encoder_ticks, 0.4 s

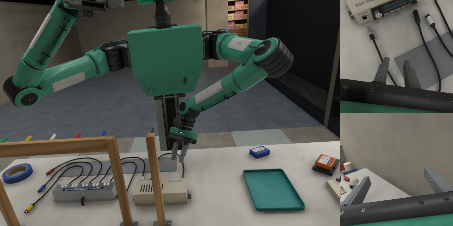R joints 74 49 -22 133 -114 70 28, 503 -176 646, 79 61 -7, 61 -77 16, 110. L joints 92 12 -135 131 -159 61 106, 380 -5 51, 40 -34 -85, -66 -75 -1, 29. Torso joints 683. Camera 1217 -36 589, -93 2 -37, 6 99 -9
2889,2608,1803,3557,756,2845,2362,110,3090,2184,517,3534,244,2741,3256,29,683

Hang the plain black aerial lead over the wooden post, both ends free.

2885,2609,1803,3559,754,2844,2362,110,3064,2239,520,3558,186,2651,3076,29,685
